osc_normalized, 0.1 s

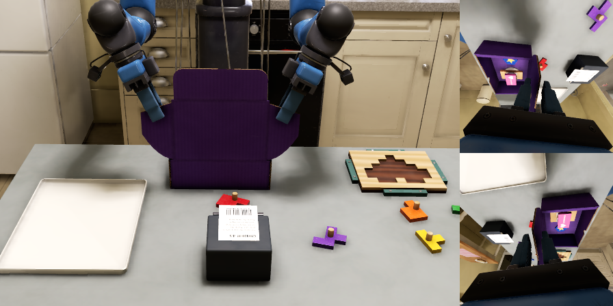R 552 -134 198, 16 44 -88, -98 0 -17, 24. L 550 141 197, 15 -44 -88, 99 0 17, 24. Base. Camera 1677 26 737, -87 0 -49, -1 100 1

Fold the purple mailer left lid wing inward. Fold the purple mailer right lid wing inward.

[-0.035, -0.005, -0.002, 0.000, 0.000, -0.014, 1.00, -0.037, -0.001, -0.002, 0.000, 0.003, 0.025, 1.00, 0.000, 0.000, 0.000]
